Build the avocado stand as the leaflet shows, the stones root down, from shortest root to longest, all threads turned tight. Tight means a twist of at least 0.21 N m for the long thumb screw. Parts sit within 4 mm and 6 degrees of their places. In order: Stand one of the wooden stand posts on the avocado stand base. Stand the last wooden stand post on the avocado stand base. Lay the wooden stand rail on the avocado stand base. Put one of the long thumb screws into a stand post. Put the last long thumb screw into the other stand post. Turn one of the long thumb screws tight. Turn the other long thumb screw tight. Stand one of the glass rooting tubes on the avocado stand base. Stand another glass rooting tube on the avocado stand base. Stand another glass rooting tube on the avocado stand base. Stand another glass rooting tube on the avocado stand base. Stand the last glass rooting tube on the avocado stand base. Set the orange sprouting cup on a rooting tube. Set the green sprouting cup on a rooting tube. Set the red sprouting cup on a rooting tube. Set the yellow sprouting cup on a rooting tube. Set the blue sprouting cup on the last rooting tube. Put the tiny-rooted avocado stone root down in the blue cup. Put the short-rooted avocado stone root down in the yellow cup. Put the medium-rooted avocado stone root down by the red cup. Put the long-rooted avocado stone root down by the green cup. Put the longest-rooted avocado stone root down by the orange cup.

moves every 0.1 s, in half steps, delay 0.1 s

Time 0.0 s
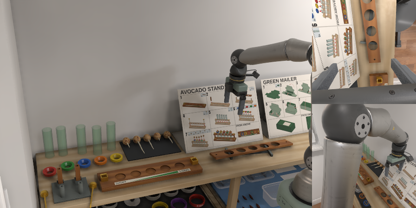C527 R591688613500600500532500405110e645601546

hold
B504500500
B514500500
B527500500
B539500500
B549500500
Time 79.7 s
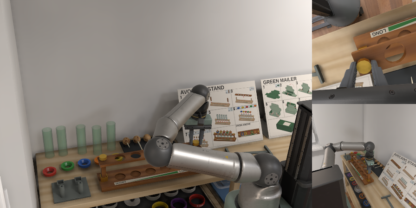C527 R548715582500600500400500507036e506675504

R500500500500438500500
R500500500500402500500e512456487
R500500500500396500500
R500500500499396498500e514454486
R501500497500396500500
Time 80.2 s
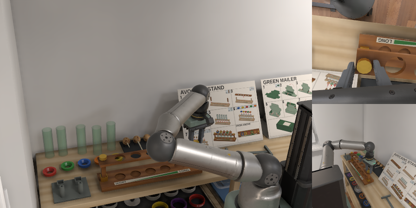C527 R548715582500600500426500433038e509665501

R500500500500396500500e519450487
R500500500500396500500
R498500501500396500500e524450489
R500498500500396500500
R500500500500396500500
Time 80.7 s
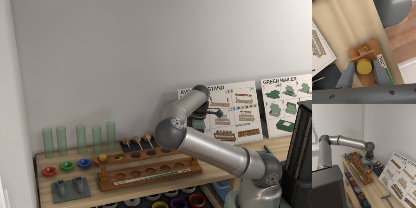C527 R548715582500600500517500401038e516650498

R500500500500410500485e527454492
R500500500502484499500
R500500500502562499500
R500498500500596500500e469554507
R500498500500602500500
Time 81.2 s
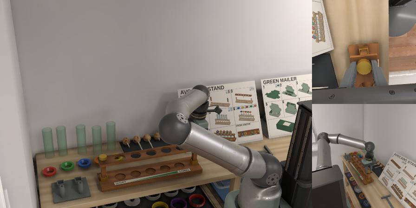C527 R548716582500600500512500401029e516651498

R500498500500604500500
R500498500500602500490e474556511
R500498500500602500500
R500498500500602500500e481552513
R500498500500604500500
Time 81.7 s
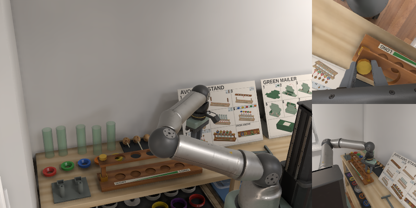C527 R548716582500600500425500434030e509665501

R501498502500604500500e485550516
R501500502500604500500
R501500502500598500500e489544517
R500500500500560500500
R500500500500522500500
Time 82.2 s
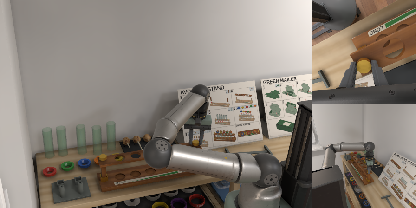C527 R548715582500600500401500512030e506677504

hold
hold
R500500500500530500500
R500500500500554500500
R500500500500540500500e496518508
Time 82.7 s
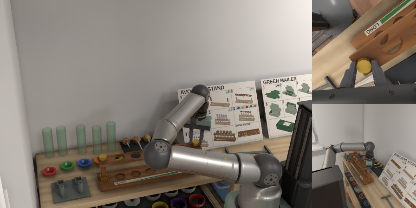C527 R549715582500600500406500533030e506678505

R499502498500516500500
hold
hold
R500502500500500500513
hold
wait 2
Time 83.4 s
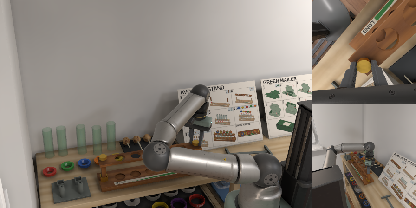C527 R549715582500600500408500539029e505680505

hold
hold
R499498498
R499490498
R499480496500498500500e507466491
R495472485498490501500e512444468
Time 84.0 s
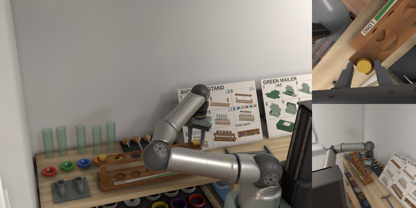C527 R548713582500600500408500538042e506677504

R487466471500480500500
R471468459500470500500
R453476453500466500500
R438482450500464500500e514502427
R426484452500462500500e519500428
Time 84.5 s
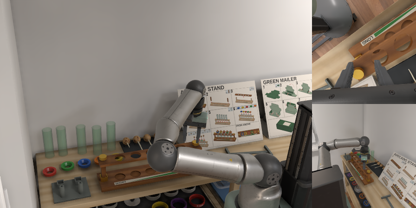C527 R538706570500600500401500512042e510670487

R416488454500462500500e533472420
R412488455500464500500e535470430
R406490457500464500500
R404494462500464500500
R402494463498462501500
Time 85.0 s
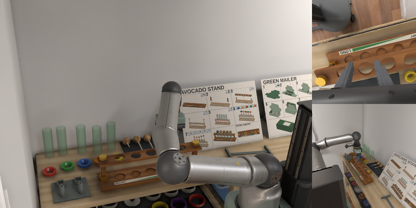C527 R516703559501600501402501479042e516667472

R401494465498462501500e508500482
R398496469501464502500e503506490
R398500469501464502500e501504496
R399502472499464503500e499494504
R401502478498464501500e503472514
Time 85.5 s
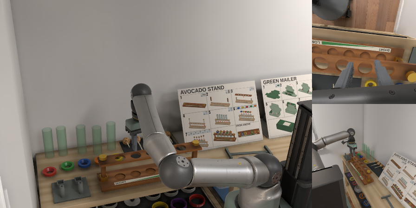C527 R485702549501600500417501444042e518666468

R403504484500462500500e500470523
R407506489501462502500e489492529
R412510497501464502500
R421514505501464502500
R437520514499466503500
